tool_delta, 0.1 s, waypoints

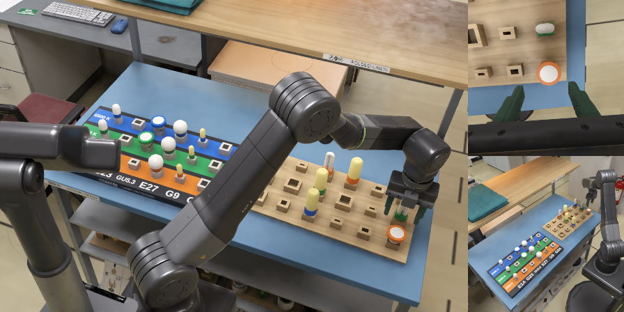R 432 1001 792, -1 100 0, 92 1 -40, 64. Base. Camera 1997, 1 71 70, 100 -1 0

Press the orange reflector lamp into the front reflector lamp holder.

R500507501499500501500
